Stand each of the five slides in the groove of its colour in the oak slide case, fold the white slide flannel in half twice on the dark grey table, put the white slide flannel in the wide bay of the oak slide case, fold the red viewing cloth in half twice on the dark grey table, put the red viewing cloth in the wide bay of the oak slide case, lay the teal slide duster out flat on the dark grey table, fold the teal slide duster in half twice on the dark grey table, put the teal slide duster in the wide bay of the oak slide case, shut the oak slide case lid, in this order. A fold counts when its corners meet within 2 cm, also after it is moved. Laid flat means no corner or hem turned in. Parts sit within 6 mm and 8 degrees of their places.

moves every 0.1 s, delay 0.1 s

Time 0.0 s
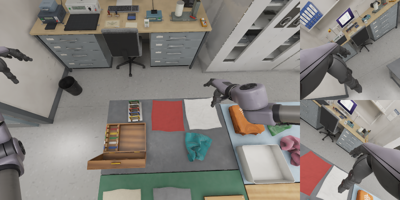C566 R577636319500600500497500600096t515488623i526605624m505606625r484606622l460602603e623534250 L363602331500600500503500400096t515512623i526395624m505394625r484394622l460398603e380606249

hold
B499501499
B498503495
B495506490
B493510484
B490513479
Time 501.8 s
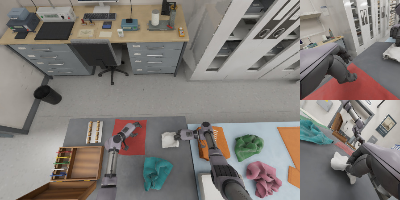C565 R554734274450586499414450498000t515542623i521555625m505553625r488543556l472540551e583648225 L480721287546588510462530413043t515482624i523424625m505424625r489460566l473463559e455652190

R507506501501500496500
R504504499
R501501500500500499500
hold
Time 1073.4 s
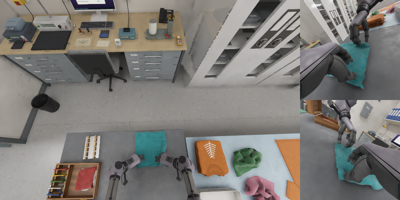C566 R515748236470595492413476543036t515521625i523573626m505572625r489540566l473537559e549650177 L478748236531595495427520435035t515478625i523428625m505428626r489460566l473462559e449649171

R500508499 L500507499
R500506500 L500505500
R500504500 L500504500
R501503500 L500503500
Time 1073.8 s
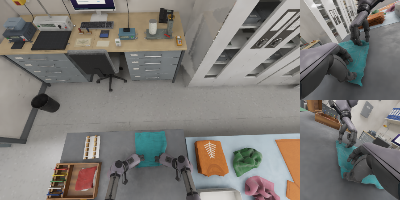C566 R514751235470595492413476543036t515521625i523573626m505572625r489540566l473537559e549651180 L478752236531595495427520435035t515478625i523428625m505428626r489460566l473462559e448650173

R503502500
R505502499 Lt499501500
R506501499
R506501499t499497500
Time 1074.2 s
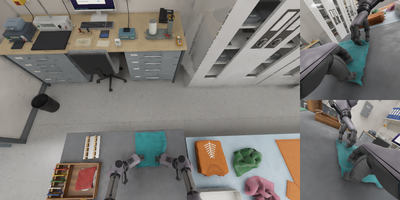C566 R515752235470595492413476543033t516524624i523573626m505572625r489540566l473537559e550651180 L477752236531595495427520435035t516478625i523428625m505428626r489460566l473462559e448650174

R506501499t498496500
R506501499 Lt498501500
R507500499t498495501
R507500499t498495501
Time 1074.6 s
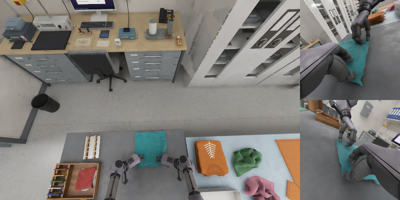C566 R517752235470595492413476543033t516524624i523573626m505572625r489540566l473537559e552651180 L477752236531595495427520435035t516478625i523428625m505428626r489460566l473462559e448650174

R507501499t498495501 Lt498502500
R506501499
R507501499t498494501
R507501498 Lt498503500
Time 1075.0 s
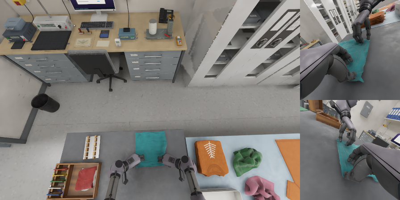C566 R520752234470595492413476543034t515523624i523573626m505572625r489540566l473537559e554651180 L478752236531595495427520435034t515477624i523428625m505428626r489460566l473462559e448650174

R507501498t499494500
R506501498t499493500 Lt498504500
R505501499
Rt498492501 Lt498505500
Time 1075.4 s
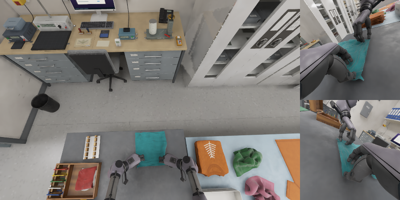C566 R522752234470595492413476543034t515523624i523573626m505572625r489540566l473537559e556651179 L478752236531595495427520435034t515477624i523428625m505428626r489460566l473462559e448650174

hold
hold
R501502499t498492501 L498501499t499505501
R500502498 L496502498
R499502498 L495502498
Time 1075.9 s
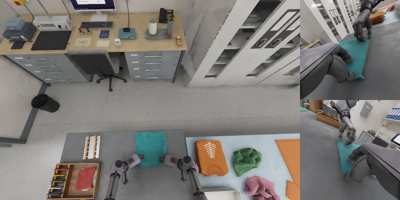C566 R523752234469595492413476543035t515523624i523573626m505572625r489540566l473537559e556651179 L477752236531595495427520435034t515477624i523428625m505428626r489460566l473462559e448650174

R498502498 L494501498t498507501
R497502498t498491501 L493501498t497509501
R497503498 L493501498
R498503498 L496499498t497509501
